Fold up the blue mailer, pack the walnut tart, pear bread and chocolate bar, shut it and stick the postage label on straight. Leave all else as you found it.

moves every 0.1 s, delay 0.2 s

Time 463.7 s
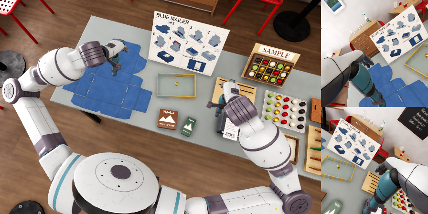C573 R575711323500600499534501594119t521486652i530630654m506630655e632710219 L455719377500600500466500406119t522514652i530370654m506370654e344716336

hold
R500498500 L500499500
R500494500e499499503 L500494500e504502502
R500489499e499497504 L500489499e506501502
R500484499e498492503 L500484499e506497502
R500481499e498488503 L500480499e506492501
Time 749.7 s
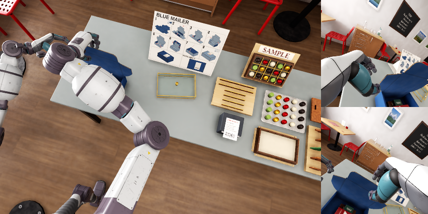C573 R424700384507598519534479592042t521527653i530589654m506590654e493697279 L378741407583550477473500404042t521473653i530411654m506411654e301735285

hold
hold
hold
R499508500t500501500i500499500m500499500
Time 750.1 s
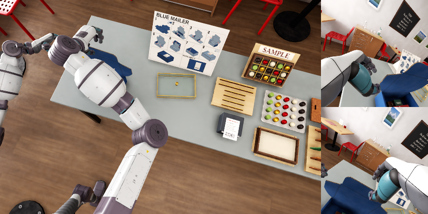C573 R426701388507598520534479592042t521527653i530589654m506589654e493697279 L378741407583550477473500404042t521473653i530411654m506411654e301735285

R499517500t500505500i500496500m500496500
R499522499501500500500
R499520499t500504500i500496500m500496500
R499519498501499500500t500504500i500496500m500496500
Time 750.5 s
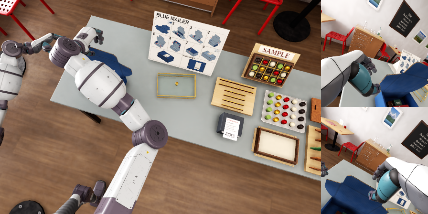C573 R425706388507598520534478592036t521530653i530586654m506586654e493700278 L378741407583550477473500404042t521473653i530411654m506411654e301735285

R499518498i500496500m500496500
R499512499t500504500i500496500m500496500e503503497
Ri500499500m500499500e502499499
Rt501509498i500495499m500498499
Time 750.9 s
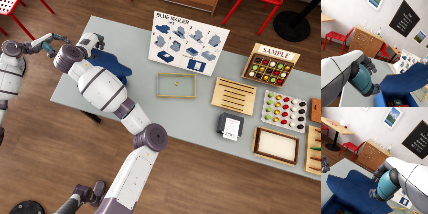C573 R425713388507598521533478592027t522534653i530582654m506582654e493704275 L378741407583550477473500404042t521473653i530411654m506411654e300735285

Rt500501500i500499500m500499500
Rt500503499i500498500
Rt499498501i500500501m500499501
Rt499502501i500497501m500496501
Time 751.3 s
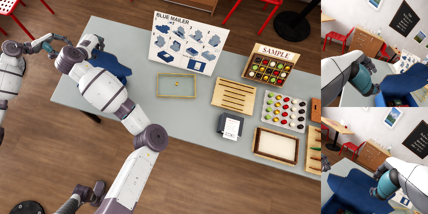C573 R425713388507597521533478592021t522539652i530579654m506580654e493704275 L378741407583550477473500404042t521473653i530411654m506411654e301735285

Ri500496500
Rt500504500i500494500m500495500
Rt500505500i500494500m500494500
Rt500505500i500495500m500494500
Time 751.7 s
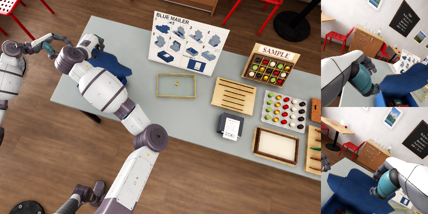C573 R425713388507597521533478592014t521541653i530575655m506576655e493704275 L378741407583550477473500404042t521473653i530411654m506411654e301735285

Rt500504500i500494500m500494500
Rt500505500i500493500m500494500
Rt500505500i500494500m500494500
Rt500505500i500495499m500495499
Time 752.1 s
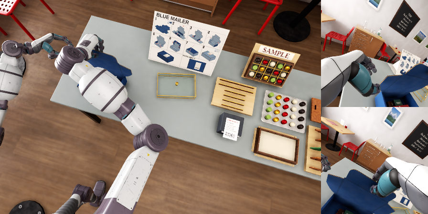C573 R425713388507597521533478592003t522546653i530569655m506569655e493704275 L378741407583550477473500404042t521473653i530411654m506411654e301735285

Rt500506498i500494498m500497498
Rt502516494i500489495m500495497
Rt503525489i499483492m501492495
Rt503525489
R500500500502500499500t503525490i499482493m501491496
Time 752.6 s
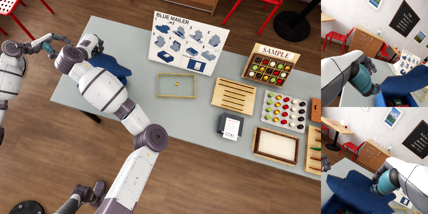C573 R425713388507597521533478592000t522548653i530566655m506566655e493704275 L378741407583550477473500404042t521473653i530411654m506411654e301735285

R500500497507500497500
R499501493512500496500
R498502492516500495500
R497503491518500494500
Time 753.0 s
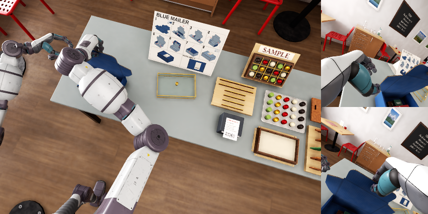C573 R425713387510596527532471590000t521548653i529565655m506566655e495706273 L378741407583550477473500404042t521473653i530411654m506411654e301735285

R497505491519500493500e511513487
R496507490519500493500e510513486
R496510489518500494500e508515485
R496513489518500494500e505517485
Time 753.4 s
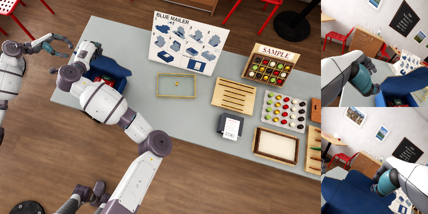C573 R424714384519583553528444578000t521548653i529566655m506566655e499711268 L378741407583550477473500404042t521473653i530411654m506411654e301735285

R497517491519500494500e504518485
R498521492519500493500e503518485
R498525495518500493500e500518486
R499527497516500494500e498517488
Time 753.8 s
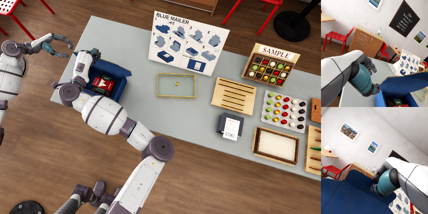C573 R422716380526563573522423560000t521549653i529566655m506567655e501717262 L378740407583550477473500404042t521473653i530411654m506411654e301735285

R500520500510500496500e498511492
Re499504497
R501505502
hold
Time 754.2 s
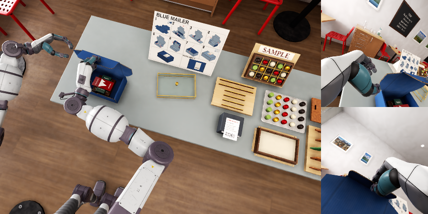C573 R422721379529549582516413546000t521548653i529566655m506566655e501722258 L378741407583550477473500404042t521473653i530411654m506411654e301735285

R500506501500501500500t502519493i500486494m500494497
R498514498505501499500t501507498i500495498m500498499
R496523494509502497500t500499500i500501500m500501500
R496529494510501496500e492513494
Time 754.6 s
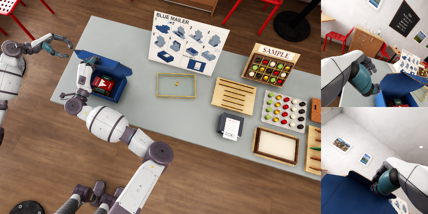C573 R422722379530548583516412545000t521548653i530566655m506566655e500723258 L378740407583550477473500404042t521473653i530411654m506411654e301735285

R498527498509501496500i499500500e493509496
R500525501507500497500t500501499i500499499m500499499e493507497
R500524503504500499500t500500499i500500499m500499498e493507497
R501522504502500500500t500497499i500504498m501501498
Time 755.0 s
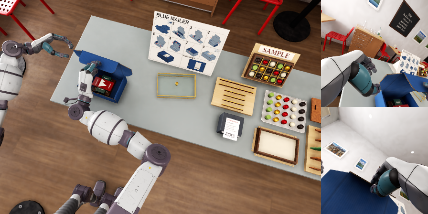C573 R420730376533533588512406531008t521543654i529571656m506573656e497727256 L378740407583550477473500404042t521473653i530411654m506411654e301735285

R501518504t501494498i500512499m501502496
R501513502t501491498i500512497m501504496
R500505500498500501500t500489500i500512499m500508497
R497492492493500502500t500489501i500508500m500510498
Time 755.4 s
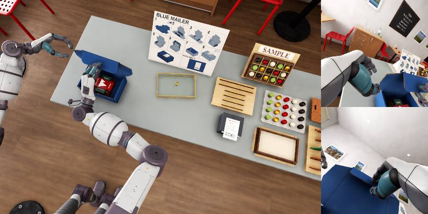C573 R421737377534529589510404527025t522537652i530582655m506581654e495729255 L378741407583550477473500404042t521473653i530411654m506411654e301735285

R494478484488500504500m500509499e510495498
R492469478485500506500t500497500e511493499
R494468474484499506500m500500501e512493499
R507473468484496505500m499497502e526491490
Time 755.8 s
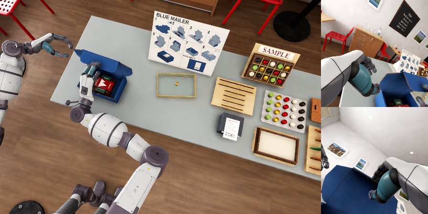C573 R418730371532543584515410540045t521526653i530590655m506593653e498728254 L378740407583550477473500404042t521473653i530411654m506411654e301735285

R523481465484493506500i500499500e542488479
R539491471486491514500m500498501e552488466
R547500480489491522500e555489456
R550505486490492526500e555487450
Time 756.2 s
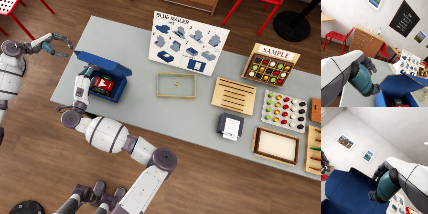C573 R425723358518564575521423561043t522527653i530589655m506590655e513724246 L377740407584550477473500404042t521473653i530411654m506411654e301735285

R550506488490493527500e553482448
R549506488490493528500e550477446
R549507488490492528500e548473444
R550507488490492528500e544469445
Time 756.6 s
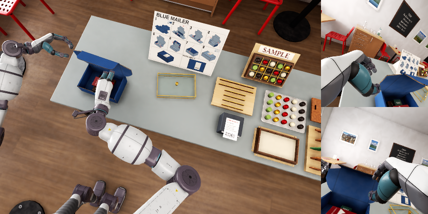C573 R442725352487574566538442572042t521527653i530589655m506590655e535717224 L378740407583550477473500404042t521473653i530411654m506411654e301735285

R551509490490492527500e539466449
R550513497490492528500e532465458
R548516505490493527500e525465471
R540516512491494524500
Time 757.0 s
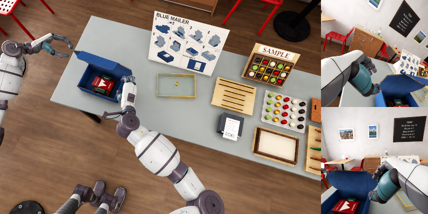C573 R463729346447568551547473584042t521527653i530589655m506590655e550703204 L378740407583550477473500404042t521473653i530411654m506411654e301735285

R530515517493495520500
R523516519494495517500
R520516526496497512500
R516516535
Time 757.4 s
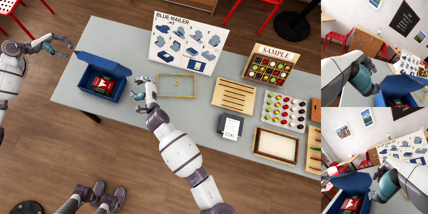C573 R474734350426554540545494589042t521527653i530589655m506590655e555692203 L378741407583550477473500404042t521473653i530411654m506411654e301735285

R502515540e489495540
R487510541
R484505529
R491503512
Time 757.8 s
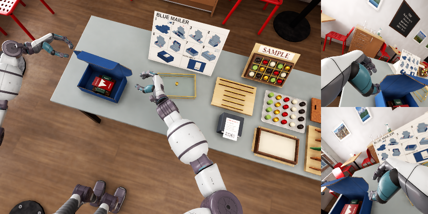C573 R478739365421549537543500590042t521527653i530589655m506590655e552688219 L378741407583550477473500404042t521473653i530411654m506411654e301735285

hold
hold
hold
hold
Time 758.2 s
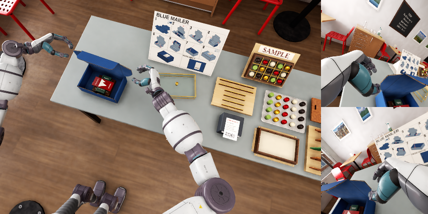C573 R475740370422550538543499590042t521527653i530589655m506590655e550690221 L378740407583550477473500404042t521473653i530411654m506411654e301735285

R499502501
R499502501
R500502501
hold
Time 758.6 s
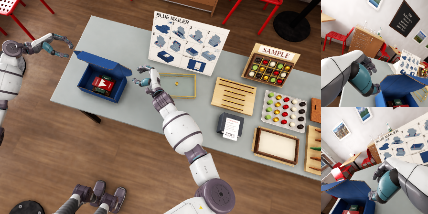C573 R475740370422550538543499590042t521527653i530589655m506590655e550690222 L378741407583550477473500404042t521473653i530411654m506411654e301735285

hold
R500500500
R498500500t500501501i500497500m500497500 L502500499t500499500i500501500m500502500
R492500502t500505501i500495500m500495500 L510500496t500496500i500504500m500504500
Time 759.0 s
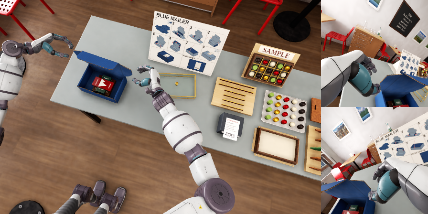C573 R475741370422550538543499590042t521527653i530589655m506590655e550690222 L378741407583550477473500404042t521473653i530411654m506411654e301735285

R486500504499500500500t500504500i500495500m500495500 L517500493i500508500m500504500
R483499505t500506500i500495500m500495500 L520500492i500503500m500504500
R483498505500501500500t500505500i500495500m500495500 L519500492t500497500i500503500m500504500
R483500504 L519500491i500503500m500504500
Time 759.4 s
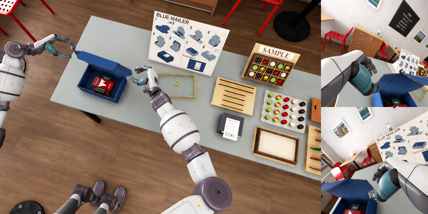C573 R469740372422550537543500590031t522532653i529583655m506583655e548693224 L384740404583550477473500404033t522469653i530416654m506415654e302736284

R485500503t500503499 L517500492t500497500m500504500
R492499502t500501500i501500500 L510499496500501500500t500497500
R497500501t500501500 Lt500501500i500499500m499500500
Lt500495499i500503499m500501499
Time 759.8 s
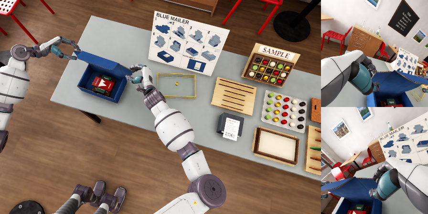C573 R464740373422550538544500590024t522535653i530580655m506580655e545699225 L390740402583550476473500404027t522467653i530420654m506420654e303738283

Lt500499500i500500501m500500501
Ri499500500 Li500500501m501500500
Lt500494499i500503499m500502499
R500499499 L500500499t500500501i500500499m500500499
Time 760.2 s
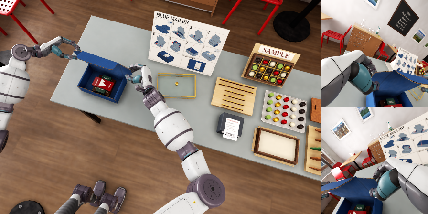C573 R464740373422550538544500590024t522536653i530581655m506580655e545699225 L390740402583550476472500404025t522465653i530420655m506420655e303738283

Li500499500m500500501
Li500498501m500499501
L499499500t500501500
hold
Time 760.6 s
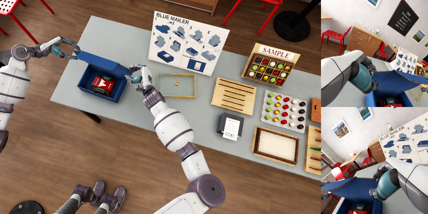C573 R464740373422550538544500590024t522536653i529581655m506580655e545699225 L390740401583550476472500404024t522465654i530420654m506420655e303738283

Rt500501500i500499500m500499500 Lt500498500m500501500
Rt500505500i500495500m500496500 Lt500495500i500504500m500504500
Rm500495500 Lt500495500i500505500m500505500
Rt499505500i500494500m500495500 Lt500495500i500505500m500505500
Rt499505500i500494500m500494500 Lt500495500i500505500m500505500
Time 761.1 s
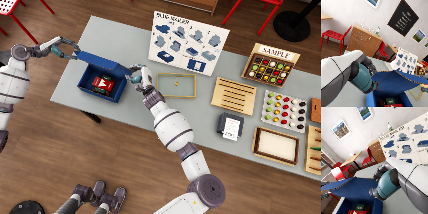C573 R464740373422550538544500590020t522538653i529578655m506578655e545699225 L390740401583550476472500404019t522462653i530422655m506422654e303738283

Rt500505500i500494500m499500500 Lt500495500i500505500m500505500
Rt500505500i500494500 Lt500495500i500505500m500505500
Rt500505500i500498500 Lt500495500i500505500m500505500
Rt500505500m500501500 Lt499495500i500505500m500505500
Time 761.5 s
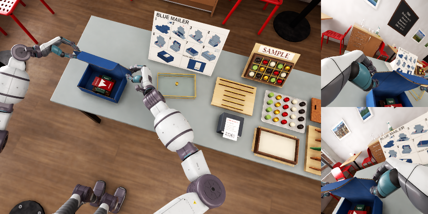C573 R464740373422550538544500590008t521544653i529571655m506574655e545699225 L390740401583550476472500404007t522456653i530428655m506428655e303738283

Rt500505500 Lt499495500i500506500m500501500
Rt500503499i500495499m501498499 Lt500493497i500504498m500502498
Rt501512495i500489496m501494498 Lt502484494i499509496m500505497
Rt502520491i500483493m501492497 Lt503476489i499514493m500509495
